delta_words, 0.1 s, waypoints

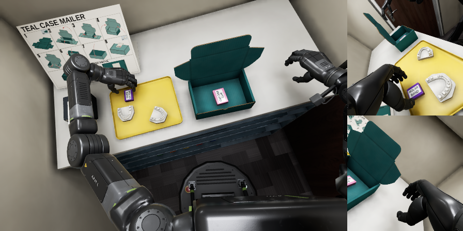R 356 670 383, -15 93 34, -38 -37 85, 44, tips 15 17 124, 21 76 125, 4 77 126, -13 77 122, -28 79 110. L -289 770 388, 1 100 -1, -99 1 -15, 57, tips 15 -11 125, 21 -83 126, 4 -83 125, -13 -84 122, -27 -86 110. Base. Camera 1704, -10 94 32, 99 10 0

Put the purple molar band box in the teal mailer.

R right 1 ccw 1 open 1t500500500i500500500m500499500r500500500l500499500 L left 4 down 3 away 3 tipleft 1 open 1t500500500i500500500m500501500r500500500 B500500500
